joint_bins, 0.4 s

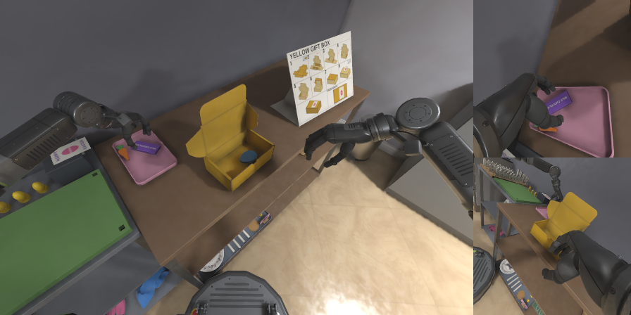R joints 39 57 -28 99 109 -76 -43, 425 -232 972, -8 30 -95, 32 91 26, 41, tips 15 19 125, 21 74 126, 4 75 125, -12 74 122, -27 77 110. L joints 58 59 -56 90 66 -59 13, 557 342 919, 0 0 -100, -97 25 0, 58, tips 15 -10 124, 24 -83 125, 6 -83 125, -10 -40 66, -22 -39 59. Torso joints 308. Base. Head 0 49. Camera 84 1 1395, 63 0 -77, 1 -100 0

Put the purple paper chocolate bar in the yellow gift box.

128 128 128 129 128 128 128 109 128 128 128 128 128 128 128 128 128 128 128 128 128 128 128 134 110 129 84 138 134 96 153 128 128 128 128 128 128 128 128 128 128 128 128 128 128 128 128 128 128 128 128 128
